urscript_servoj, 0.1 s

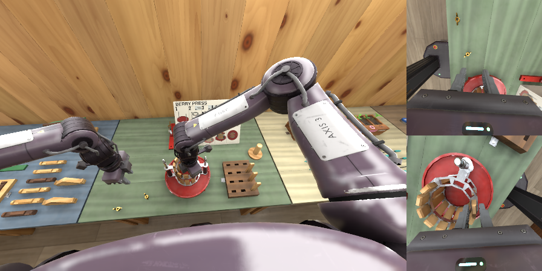R joints 100 2 -124 98 -56 5 66, 392 21 167, 0 -1 -100, -88 -48 0, 21. L joints 110 66 -128 122 -69 -4 51, 378 285 220, 1 0 -100, 100 -3 1, 34. Torso joints 892. Base. Camera 132 -5 776, 61 -7 -79, -10 -99 0
servoj([1.7370, 0.0268, -2.1629, 1.7134, -0.9753, 0.0813, 1.1583]) # right
rq_move(207) # right
servoj([1.9148, 1.1471, -2.2260, 2.1336, -1.2020, -0.0648, 0.8984]) # left
rq_move(175) # left
set_torso([0.892])
set_base([0.000, 0.000, 0.0000])

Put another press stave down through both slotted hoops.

servoj([1.7968, 0.0696, -2.1163, 1.7716, -1.0191, 0.1177, 1.1777]) # right
servoj([1.9148, 1.1469, -2.2259, 2.1346, -1.2023, -0.0653, 0.8994]) # left
set_base([0.000, 0.000, -0.0002])
